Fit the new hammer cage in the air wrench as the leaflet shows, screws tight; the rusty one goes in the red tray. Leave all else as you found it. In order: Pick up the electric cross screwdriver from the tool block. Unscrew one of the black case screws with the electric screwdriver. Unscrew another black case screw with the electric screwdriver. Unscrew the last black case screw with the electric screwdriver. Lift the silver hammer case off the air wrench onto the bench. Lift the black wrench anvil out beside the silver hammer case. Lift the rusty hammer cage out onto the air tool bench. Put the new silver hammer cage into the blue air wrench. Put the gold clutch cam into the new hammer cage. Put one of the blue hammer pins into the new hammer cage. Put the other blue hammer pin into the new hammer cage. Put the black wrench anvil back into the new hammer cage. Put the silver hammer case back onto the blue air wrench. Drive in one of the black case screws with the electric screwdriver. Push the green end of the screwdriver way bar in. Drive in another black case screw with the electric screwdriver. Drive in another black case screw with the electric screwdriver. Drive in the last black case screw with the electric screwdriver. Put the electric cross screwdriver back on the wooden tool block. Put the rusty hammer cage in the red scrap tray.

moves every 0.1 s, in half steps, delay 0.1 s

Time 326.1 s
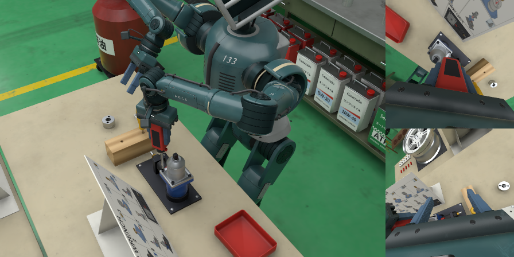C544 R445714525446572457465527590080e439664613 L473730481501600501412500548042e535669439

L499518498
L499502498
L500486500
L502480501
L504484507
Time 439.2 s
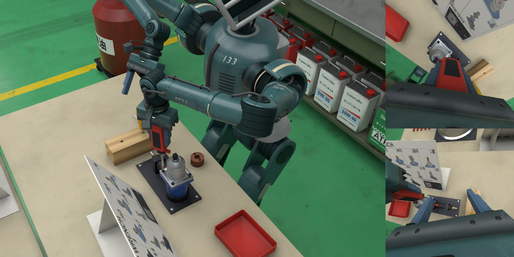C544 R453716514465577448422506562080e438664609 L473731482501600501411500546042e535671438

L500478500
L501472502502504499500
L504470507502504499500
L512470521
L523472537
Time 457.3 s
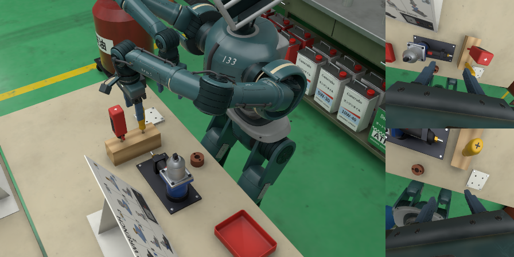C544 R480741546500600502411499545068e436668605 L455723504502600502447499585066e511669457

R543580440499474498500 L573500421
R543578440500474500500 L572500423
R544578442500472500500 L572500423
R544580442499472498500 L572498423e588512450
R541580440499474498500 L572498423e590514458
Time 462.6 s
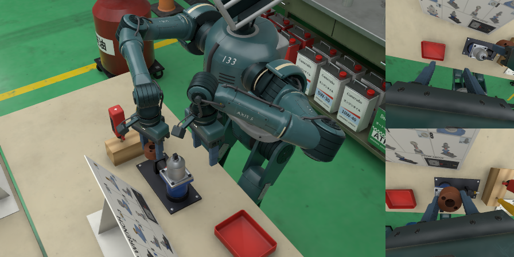C544 R468737475500600500426500567049e452678548 L506708445503600502447500585066e573680429

B495509512
B491516520
B487522527
B484527533
B482531538
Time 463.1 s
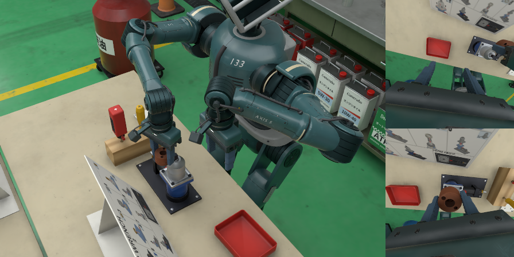C544 R478737468500600500422500563049e459678540 L518708440503600502443500582066e587680427

B481533541
B480533542
B480533541
B481531539
B483528536
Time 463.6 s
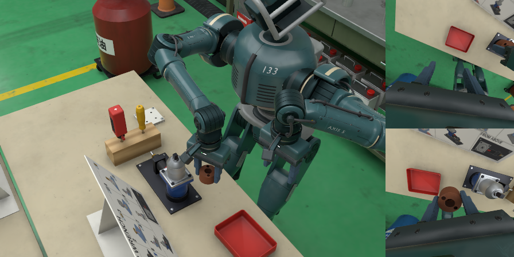C544 R512737450500600500414500551049e481678518 L555708428503600503431500572066e625680426

B486524531
B489519524
B493513516
B496507508
hold
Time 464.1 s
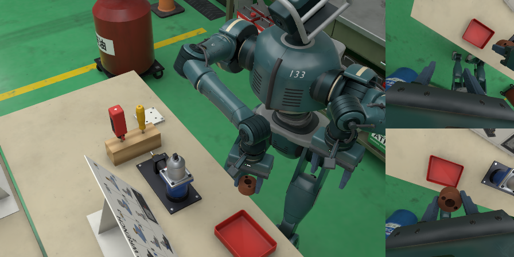C544 R536737441500600500409499541049e498678505 L582708424502600503424500565066e651680429

hold
hold
hold
hold
hold
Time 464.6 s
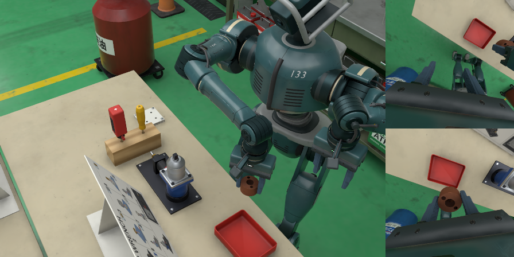C544 R536737441500600500409500541049e499678505 L582708424502600503424500564066e652680429

R500502500
R500522500
R500546500
R500566500
R502580501
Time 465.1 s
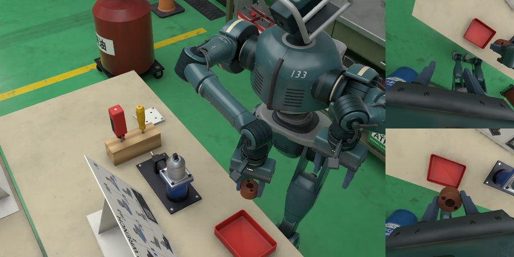C544 R537742440500600500409500541049e499680504 L583708424502600503424500564066e652680429

R502586501
R502588499
R502586499
R502580499
R500564500
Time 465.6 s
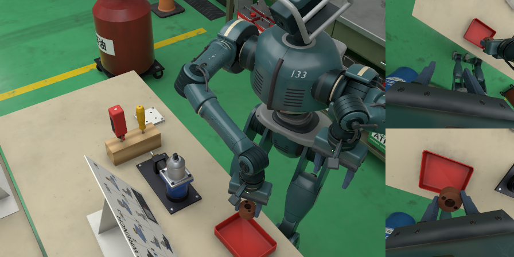C544 R537766440500600501409499541049e498693501 L583708424503600503424500564066e652680429

R501546502e503522497
R501524502e505506496
hold
hold
hold
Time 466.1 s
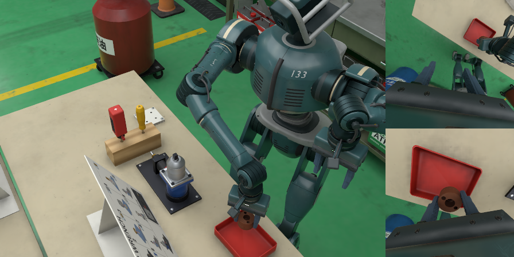C544 R537777440500600500409499541049e499698500 L583708424502600503424500564066e652680429

hold
hold
hold
R498496501
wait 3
R500524500499500498500
R499548498
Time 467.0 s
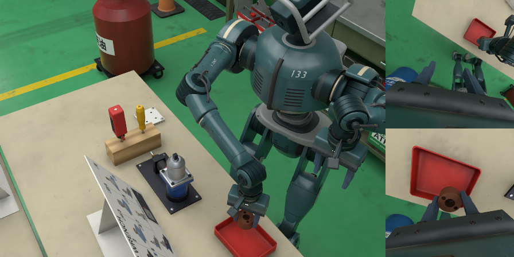C544 R536777440500600500409499541049e499698500 L583708424502600503424500564066e652680429

R499554498
R500544500
R500532500
R500520500
R500510500
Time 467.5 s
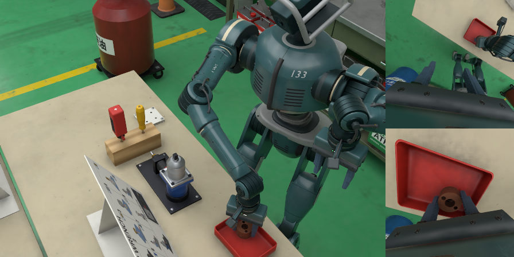C544 R536789440500600500409500541049e501706499 L583708424502600503424500564066e652680429

hold
hold
R500498500
hold
hold
hold
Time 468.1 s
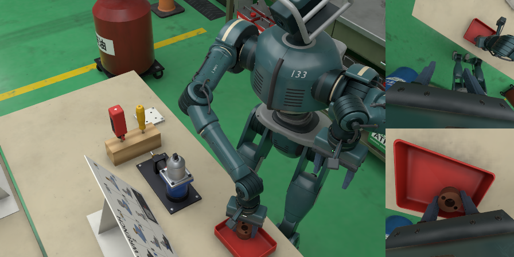C544 R536790440500600500409500541049e501706499 L583708424503600503424500564066e652680429

R500500500500500500513
hold
hold
hold
hold
R500478500
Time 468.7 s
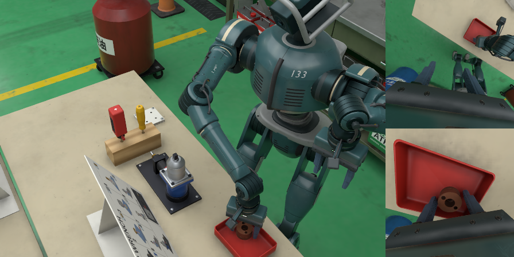C544 R536790440500600500409500541062e501706499 L583708424502600503424500564066e652680429

R498450501
R498422507
R498404515
R496402530
R497408549
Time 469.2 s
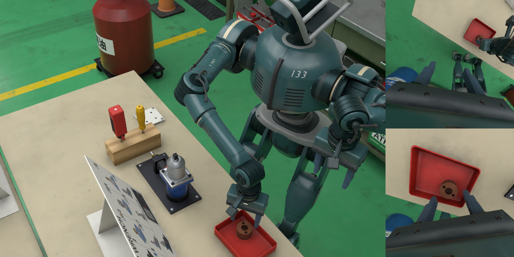C544 R536774441500600500409500541062e497697501 L583708424502600503424500564066e652680429

R498424551
R498442542e479452527
R499468525
hold
hold
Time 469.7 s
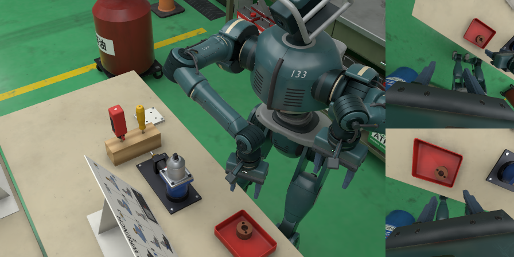C544 R536756452500600499409501541062e490683509 L583708424502600503424500564066e652680429

R500500500
hold
hold
hold
hold
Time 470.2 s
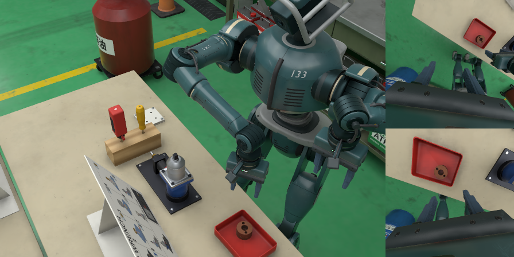C544 R536756453500600500409500541062e490683509 L583708424502600503424500564066e652680429

hold
hold
hold
hold
hold
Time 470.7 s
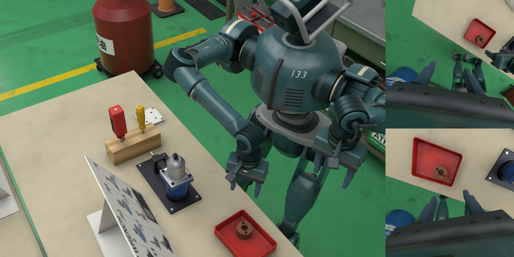C544 R536756453500600500409500541062e490683509 L583708424502600503424500564066e652680429

done
